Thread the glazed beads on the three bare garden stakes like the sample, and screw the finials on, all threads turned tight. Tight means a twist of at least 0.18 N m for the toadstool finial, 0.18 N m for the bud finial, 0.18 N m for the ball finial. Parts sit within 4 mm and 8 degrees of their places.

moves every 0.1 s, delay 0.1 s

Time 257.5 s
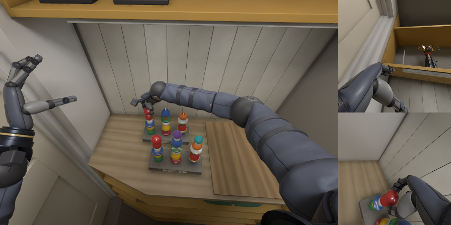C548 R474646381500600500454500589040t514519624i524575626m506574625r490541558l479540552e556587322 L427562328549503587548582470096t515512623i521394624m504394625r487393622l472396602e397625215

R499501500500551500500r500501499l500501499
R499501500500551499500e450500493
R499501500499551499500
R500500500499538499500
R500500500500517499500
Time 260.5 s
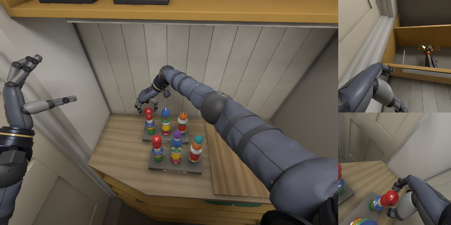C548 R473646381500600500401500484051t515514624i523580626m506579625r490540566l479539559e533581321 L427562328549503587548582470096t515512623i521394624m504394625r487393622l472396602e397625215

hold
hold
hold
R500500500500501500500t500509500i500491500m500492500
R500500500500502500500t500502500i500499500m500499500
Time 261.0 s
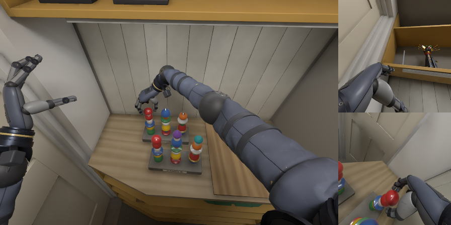C548 R473646381500600500401500484051t515514624i523580626m506579625r490540566l479539559e532581321 L427562328549503587548582470096t515512623i521394624m504394625r487393622l472396602e397625215

R501500500500503500500t500506499i500497499m500497499r500500499l500500499
R501500501500505500500t501509499i500496499m500497499r500500497l500500497
R501500501500514500500t501512498i500493499m500494499l501500497
R500500500500523500500r500500497e542509503
R501500500500526500500t501511498i499493499r500500497l501501498
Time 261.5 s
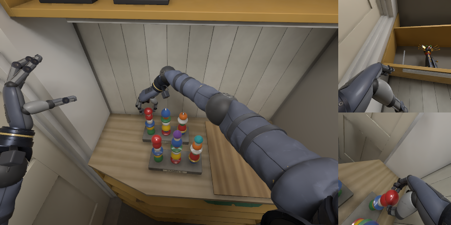C548 R474646381500600500400500496041t515519624i524576625m506574625r490540563l479539557e541584322 L427562328549503587548582470096t515512623i521394624m504394625r487393622l472396602e397625215

R501501500500528500500l500500498
R500501499500531500500r500500497l500500498
R500501499500533500500r500500497l500500498
R500501500500534501500
R500501500500534500500r500501498l500501498
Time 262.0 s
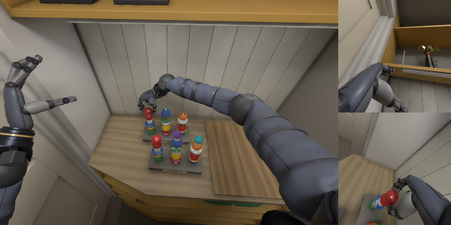C548 R474646381501600500413500549040t515520624i524575625m506574625r491540559l479540554e557584323 L427562328549503587548582470096t515512623i521394624m504394625r487393622l472396602e397625215

R500501500500535500500
R500501500500539500500
R500501500499545500500r499501499l500501499
R499501500500549500500
R499501500500551500500
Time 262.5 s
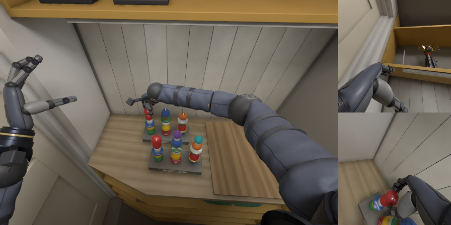C547 R474646381500600500467500594040t515519624i524575625m506574625r490541557l478541552e554585322 L427562328549503587548582470096t515512623i521394624m504394625r487393622l472396602e397625215

R499501500500551500500r500501499
R499501501500551499500
R500501500499541499500
R500501500499521499500
R500501500t505513498i499495499r500501499
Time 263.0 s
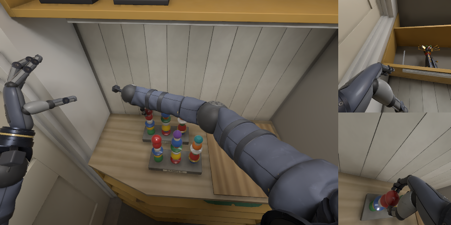C547 R474646381499600500553500584040t513518624i524574625m506573625r490542556l478542551e530588318 L427562328549503587548582470096t515512623i521394624m504394625r487393622l472396602e398625215

R501501500500501500500
hold
hold
R500501501499499499500t501507500i500497500m500498500
R500500501499495500500t500501500i500499500m500499500e506497503
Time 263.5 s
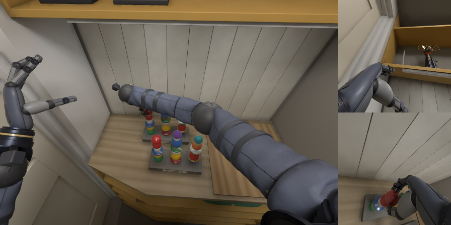C547 R474646381500600501558500582040t515519624i524574625m506573625r490543556l478542551e528587318 L427562328549503587548582470096t515512623i521394624m504394625r487393622l472396602e397625215

R500500502499477500500t500499500i500501500m500501500
R500501502499458500500t500497500i500503500m500503500
R501501501499450500500t500497500i500504500m500504500e552499510
R502500500499449500500
R501499500499450501500
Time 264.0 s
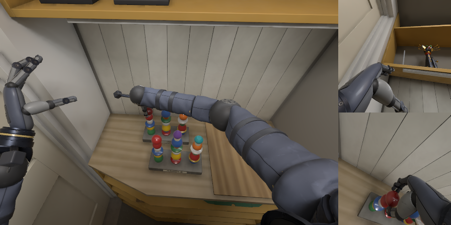C548 R474646381501600500508500600047t515515624i524577625m506576625r490543556l478542551e544587321 L427563328549503587548582470096t515512623i521394624m504394625r487393622l472396602e397625215

R500499500500452501500m500501500r500498502l500499502e532491503
R499499500500457501500m500502500r500499503l501497503
R500499501499463501500i500501500r500498507l501498505e510490503
R500499501500466501500t501500500l500499503
R500498502500467501500l500500502
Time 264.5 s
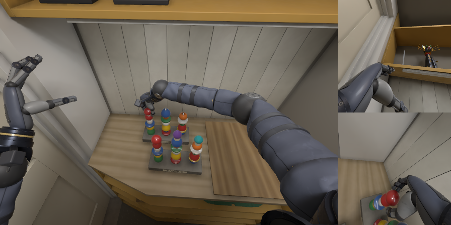C548 R474646381501600500431501572050t514514624i524579625m506579625r490541559l479539554e558583323 L427562328549503587548582470096t515512623i521394624m504394625r487393622l472396602e397625215

R500499501499468500500r500500502l500500502
R499500500500468500500r500500502
R499500500500471501500r500500502
R499500500500476500500r500500502l501500502
R500500500501479500500
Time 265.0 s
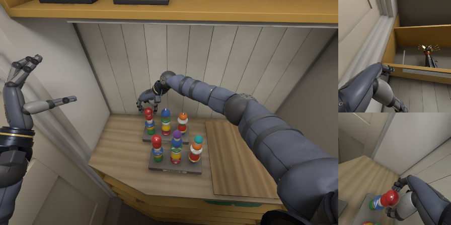C548 R474646381500600500402500521051t515514624i524580625m506580625r490540564l478539558e551584322 L427562328549503587548582470096t515512623i521394624m504394625r487393622l472396602e397625215

R500499500501480500500
R500499500500480500500l500500501
R499500500500485500500
R499501499
hold
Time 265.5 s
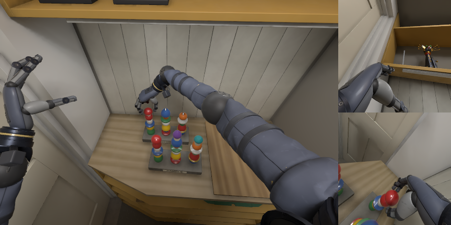C548 R473646381500600500401499485051t515514624i524580625m506580625r490540566l479539560e533581321 L427562328549503587548582470096t515512623i521394624m504394625r487393622l472396602e397625215

hold
R503500501500500500500
hold
R499499500t500505500i500495500m500495500
R499499499500501500500t500512500i500488500m500488500
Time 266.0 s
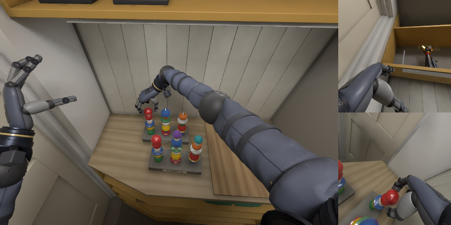C548 R473646381500600500401500484051t515514624i524580625m506580625r490540566l479539560e532581321 L427562328549503587548582470096t515512623i521394624m504394625r487393622l472396602e397625215

R500500499500502500500t500501500i500498500m500498500
R501500500500503500500t500504500i500499500m500501500r500500499l500500499
R502501500500506500500t501509498i499498499m500500499r500500497l500500497
R501501501500514500500t501511498i499496499m500497499l501500497
R501501501500523499500i499495499m500496499r500500497e539506502
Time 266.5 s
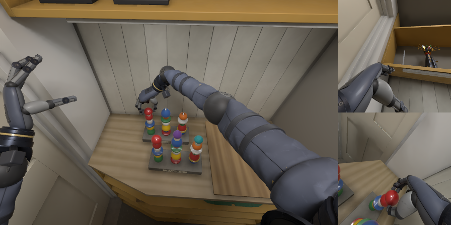C548 R474646381500600500401500490042t515519624i524576625m506576625r490540565l479539558e538582322 L427562328549503587548582470096t515512623i521394624m504394625r487393622l472396602e397625215

R501500500500527500500t501511499i499492499m500494499r500500497l501501498
R501501500500529500500m500495499l501500498
R500501500500532500500r500500497l500500498
R500502499500533501500r500500497l500500498e519506497
R500502499500535501500e511516494
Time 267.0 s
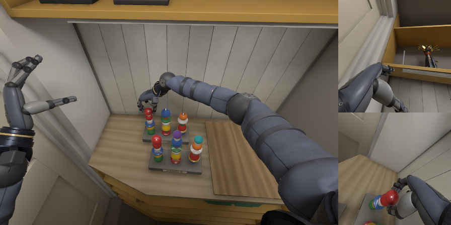C548 R474646381501600500408501540040t515520624i524575625m506574625r491540560l479539555e555583323 L427562328549503587548582470096t515512623i521394624m504394625r487393622l472396602e397625215

R500501500500537500500t502511498r500501498l500501498
R500501500500538500500
R500502500500542500500
R500502500500548500500t503511498r499501499l500501499
R500501500500551500500
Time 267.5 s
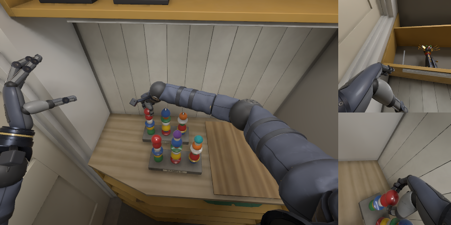C548 R474646381500600500456500590040t514519624i524575625m506574625r491541558l479540552e556589321 L427562328549503587548582470096t515512623i521394624m504394625r487393622l472396602e397625215

R500502501499551499500
R499501501499551499500i499494499r500501499l500501499
R499501500500550499500e443491491
R500501499500534499500
R500501500500514499500
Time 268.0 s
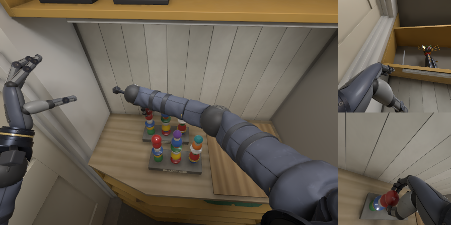C547 R474646381499600500548500588040t514518624i524574625m506573625r490542556l478542551e532590318 L427562328549503587548582470096t515512623i521394624m504394625r487393622l472396602e397625216

hold
hold
R500501501499499500500t503511499i500495500m500498500r500501500
R500501501499495499500t501504500i500498500m500499500
R500500501499477500500t499500500i500501500m500501500r500499500e528501508
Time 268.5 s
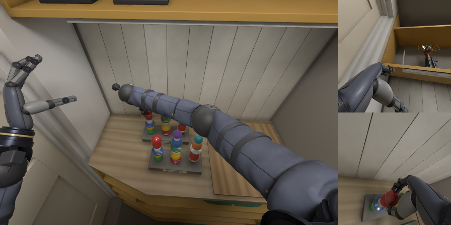C547 R473646381500600500558500582040t515518624i524574625m506573625r490542556l478542551e527589317 L427562328549503587548582470096t515512623i521394624m504394625r487393622l472396602e397625215

R501501501499458500500t500498500i500502500m500502500r500499500
R501501501499450500500t500497500i500503500m500503500
R502501500499449500500t500497500i500503500m500504500e547498506
R501500500500450500500m500503500
R500499500500451500500i500502500r500499502l500499502e531491504
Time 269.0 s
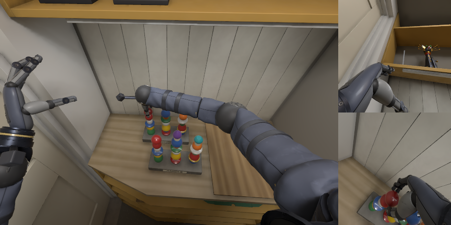C548 R474646381501600500480500598048t514514624i524578625m506578625r490542556l478542551e553589320 L427562328549503587548582470096t515512623i521394624m504394625r487393622l472396602e397625215

R500499500499456501500m500501500r500499503l500499503e521487505
R500499501499461501500t501500500r500499507l501498506
R500499502500464501500r500499506l500499504
R500498502500466501500l500500502
R500499501500466500500r500500502l500500502
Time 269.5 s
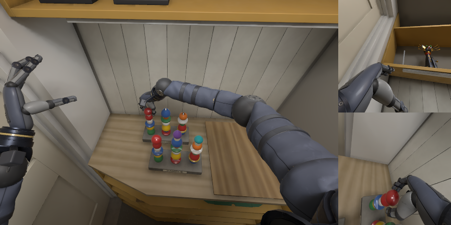C548 R474646381501600500421500561050t515514624i524579625m506579625r490540562l478540556e558585322 L427562328549503587548582470096t515512623i521394624m504394625r487393622l472396602e397625215

R499500500500467500500m500501500r500500502
R499500500500472500500
R499500500500476500500r500500502l500500501
R500499500500479500500
R500499500500480500500l501499501
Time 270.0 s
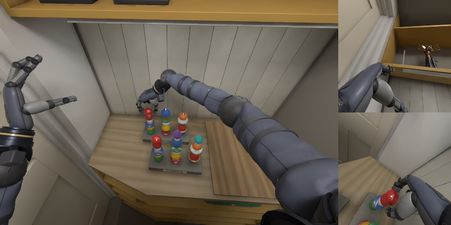C548 R474646381500600500400500510051t515514624i524579625m506580625r490540565l478540558e547586322 L427562328549503587548582470096t515512623i521394624m504394625r487393622l472396602e397625215

R500500500500481500500l501499501
R500500499500488500500
hold
hold
hold
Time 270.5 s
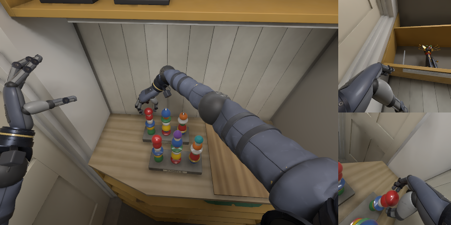C548 R474646381500600499401500484051t515514624i524579625m506580625r490540566l479539559e533581321 L427562328549503587548582470096t515512623i521394624m504394625r487393622l472396602e398625215

hold
hold
R499500500t500509500i500492500m500492500
R499500500500502500500t500512500i500488500m500488500
R500500500500503500500t500501500i500499500m500498500
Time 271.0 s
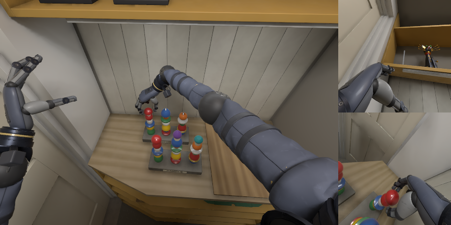C548 R474646381500600500401500484047t515516625i524578625m506578625r490540566l479539559e532581321 L427562328549503587548582470096t515512623i521394624m504394625r487393622l472396602e397625215

R502500500501505500500t501504499i499500499r500500499l500500499
R502501501501514500500t501509498i499498499m500501499r500500497l500500497
R501501501500523500500t501511498i499496499m500497499e539509503
R501500500500526500500t501508498i499495499r500500497l501500497
R500501500500528500500t501510498i499491499m500495499r500500497l501501498
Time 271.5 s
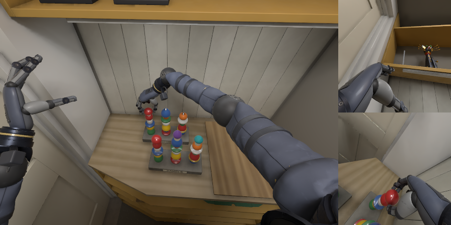C548 R474646381501600500400501506041t515520624i524576625m506576625r490540564l479539557e545585322 L427562328549503587548582470096t515512623i521394624m504394625r487393622l472396602e397625215

R500501500500531501500r500500497l501501498
R500501499500533501500i499492499r500500497l500500498
R500501499499534500500r500500497l500500498e512499499
R500501500499534500500
R500501500500535500500t501511499r499501497l500501498
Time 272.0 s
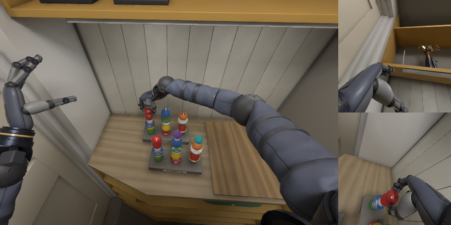C548 R474646381500600500420500560040t515520624i524575625m506574625r491540560l479540554e558585322 L427562328549503587548582470096t515512623i521394624m504394625r487393622l472396602e397625215

R500501500500538500500
R500501500500544500500
R500501500500549500500
R500501500500551500500r500502499l500501499e459504497
R499501501500552499500
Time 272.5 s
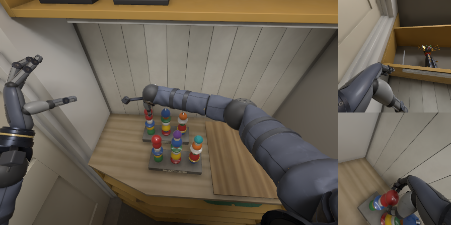C547 R474646381499600500485500599040t514519624i524575625m506574625r490541557l479541552e551588321 L427562328549503587548582470096t515512623i521394624m504394625r487393622l472396602e397625215

R499501501500551499500
R500501500500541499500
R500501500500521499500t504513498i499495499r500501499
hold
R501501500499501500500
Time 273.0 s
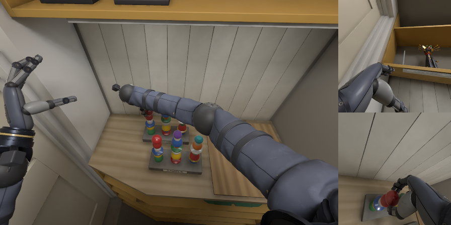C547 R474646381500600501557500582040t513519624i524574625m506574625r490542556l478542551e529588317 L427563328549503587548582470096t515512623i521394624m504394625r487393622l472396602e398625215

hold
hold
R500501501500499500500t502507499i500497500m500498500
R500500501500495500500t500501500i500499500m500499500
R501500502500477500500t500499500i500501500m500501500e527500509
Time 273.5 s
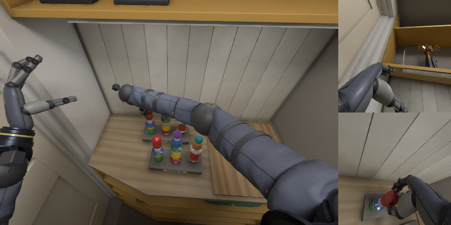C547 R474646381500600500557500582041t514519624i524575625m506574625r490543556l478542551e529588318 L427562328549503587548582470096t515512623i521394624m504394625r487393622l472396602e398625215

R501500502500459500500t500497500i500503500m500503500
R501500501499450500500t500497500i500504500m500504500
R502501500499449500500i500503500m500504500
R501500499500450501500t499498500i500501500e541494505
R500499499500451501500t500499500r500499502l500499501
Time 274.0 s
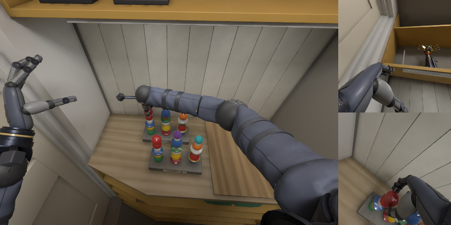C548 R474646381501600500490500599049t514515625i524579625m506578625r490543556l478542551e549588321 L427562328549503587548582470096t515512623i521394624m504394625r487393622l472396602e397625215

R499498500500456501500r500498506l500498505e520487504
R499499501500462501500t501500500i500501500r500499504l500498504
R500499501500465501500m501501500r500497504l500500504
R500499501500466501500r500499505l501499504
R500499502500467500500l501499504
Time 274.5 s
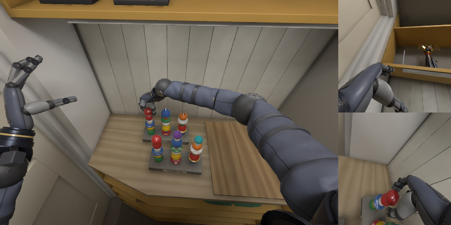C548 R474647381501600500422501562050t515514625i524579625m506579625r490541561l478540555e558584323 L427563328549503587548582470096t515512623i521394624m504394625r487393622l472396602e398625215

R500500501500468500500r500501503
R499500500500471501500r500500502
R499500499500476500500l500500501
R499500499500479500500
R500499500500480500500
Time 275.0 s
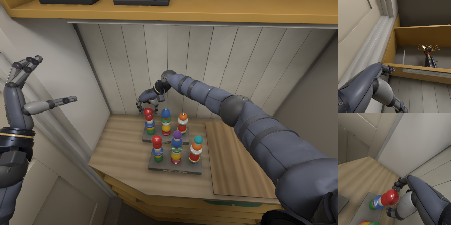C548 R474646381500600500401500511051t515514625i524580625m507580625r490540566l479539559e548585322 L427563328549503587548582470096t515512623i521394624m504394625r487393622l472396602e398625215

R500500500501480500500
R499499500501486500500
hold
R501500500
hold
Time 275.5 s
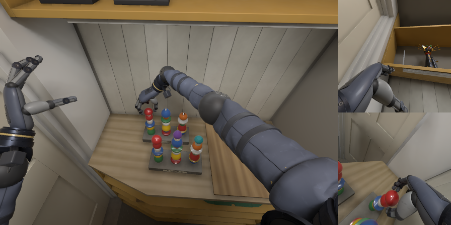C548 R473646381500600500401500484051t515514625i524580625m507580625r490540566l479539560e533581321 L427563328549503587548582470096t515512623i521394624m504394625r487393622l472396602e398625215

Rt500502500i500499500m500499500
Rt500510500i500490500m500490500
R500500500500502500500t500512500i500488500m500488500
R500500500500503500500t500502500i500499500m499500500
R502500500500503500500t501505499i499501499m499502499r500501498l500501498
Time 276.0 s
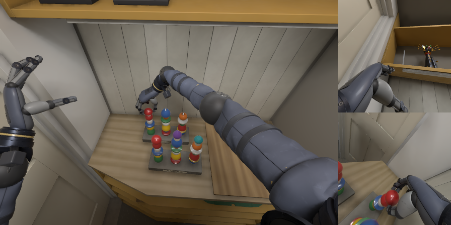C548 R474646381500600500401500486041t515518625i524574626m507574626r490540566l479539560e536582321 L427563328549503587548582470096t515512623i521394624m504394625r487393622l472396602e398625215

R502501501500510500500t501510498i499499499m500500499r500500497l501500497
R501501501500521500500i499496499m500497499r500500497l501501497
R501500500500526500500t501510498i499492499m500493499r500500497l501501497e541506503
R501500500500527500500r500500497
R500501500500531500500i499491499r500500497l500500498
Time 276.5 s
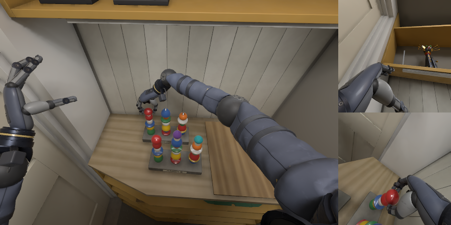C548 R474646381500600500402500518040t515521624i524577625m506576625r490540562l479540556e552585323 L427562328549503587548582470096t515512623i521394624m504394625r487393622l472396602e397625215

R500501500500534500500r500500497l500500498e521504498
R501501500500534501500t500511498i499493499m500496499l500500498e513513495
R501501500500536501500r500501497l500501498e506514494
R501501500500538500500
R501501500500541499500
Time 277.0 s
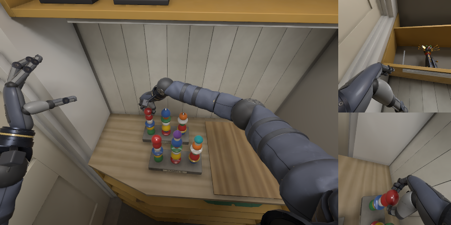C548 R474646381500600500427500568040t515520624i524575625m506575625r491540558l479540553e558589321 L427562328549503587548582470096t515512623i521394624m504394625r487393622l472396602e397625215

R501501500500545499500r499501499l500501499
R501501501500549500500
R501501501500551500500
R501501501500551500500r500501499l500500499e452500495
R500501501500551499500
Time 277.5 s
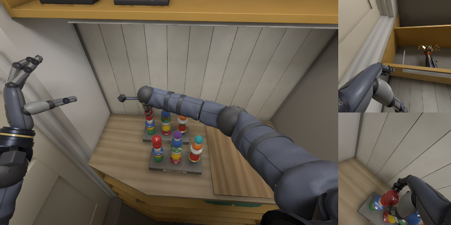C547 R474647381499600500505500600040t515519624i524575625m506574625r490542557l478542551e546593319 L427563328549503587548582470096t515512623i521394624m504394625r487393622l472396602e398625215

R501501500500541499500e452489493
R501501500500520499500
R501500500500505500500
R502500500
hold
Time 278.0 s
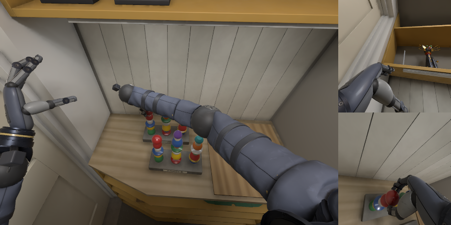C548 R474647380500600500558500581040t514519624i524574625m506574625r490542556l478542551e528590316 L427563328549503587548582470096t515512623i521394624m504394625r487393622l472396602e398625215

Rt501507499i500497500m500498500
R501500501500498499500t499501500i500499500m500501500
R501500501500488500500t499499500i500501500m500502500
R501500502500469500500t499498500i500503500m500503500
R502500501499454500500t500497500i500504500m500504500e551503510
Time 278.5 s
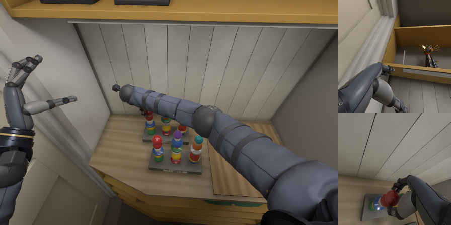C547 R474646381500600500552500585043t514517624i524575625m506575625r490542556l478542551e531590317 L427563328549503587548582470096t515512623i521394624m504394625r487393622l472396602e398625215

R502500500499449501500i500503500
R500499500500448501500t500498500
R499499500500448501500m500501500r500500503l500499503e538493504
R498498500500451501500m500501500r500499504e527486506
R498498500500458501500t501500500i500501500r500498507l501498506
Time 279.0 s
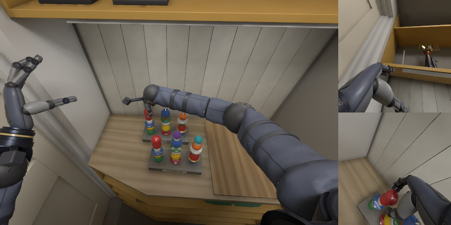C548 R474647381501600499463501593050t514514624i524579625m506579625r490542556l478542551e554590320 L427562328549503587548582470096t515512623i521394624m504394625r487393622l472396602e397625215

R499499501500463501500l501499503
R499499501500465501500r500500504l500500503
R499498500500466501500r500500502l500500502
R499499500500465501500r500500502
R499500500500469501500
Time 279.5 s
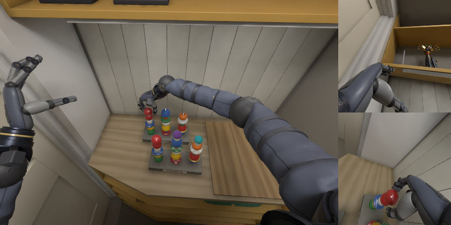C548 R474646381501600500411501545051t515514624i524580625m506579625r490541564l478540557e556586322 L427562328549503587548582470096t515512623i521394624m504394625r487393622l472396602e397625215

R499500500500475500500r500500502l500500501
R499500500501479500500r500500501
R500499500501480500500
R500499500500480500500
R499500500500483500500l501499501
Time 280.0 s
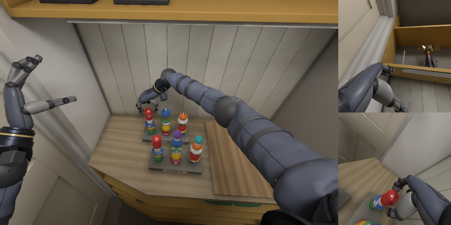C548 R474646381500600500400500499051t515514624i524580625m506579625r490540566l478540559e543585322 L427562328549503587548582470096t515512623i521394624m504394625r487393622l472396602e397625215

R499500499500491500500
hold
hold
hold
hold
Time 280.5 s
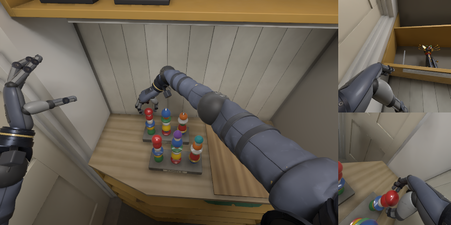C548 R474646381500600500401500483051t515514624i524580625m506579625r490540566l479539560e532581321 L427562328549503587548582470096t515512623i521394624m504394625r487393622l472396602e397625215

R500500500500501499500t500503500i500498500m500498500
R499500500500502500500t500511500i500489500m500489500
R500500499500503500500t500503500i500499500m500499500
R501500500500505500500t501507499i499497500m500498499r500500498l500501498
R502501501500514500500t501511498i499496499m500497499r500500497l501500497
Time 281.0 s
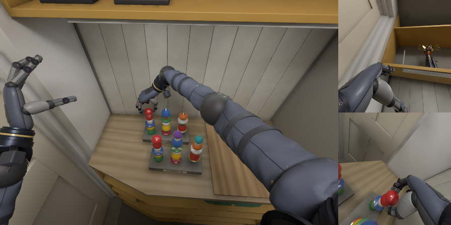C548 R474646381500600500401500486042t514518625i524575626m506574626r490540566l479539560e535582321 L427563328549503587548582470096t515512623i521394624m504394625r487393622l472396602e398625215

R502501500500523500500l501500497e542511503
R501501500501526500500t501511498i499493499m500495499r500500497l501500497
R501501500500528500500i499492499m500494499r500500497
R500501500500531500500r500500497l500500498
R500501500500533500500m500495499r500500497l500500498
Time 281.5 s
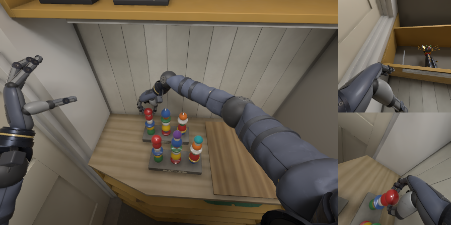C548 R474647381500600500403500526040t515520624i524576625m506575625r490540562l479539555e552586322 L427563328549503587548582470096t515512623i521394624m504394625r487393622l472396602e397625215

R501501500500534501500
R501501499499534500500r500501497l500501498
R500501500499535500500
R500502500500539500500
R500501499500545500500i499494499r499501499l500501499
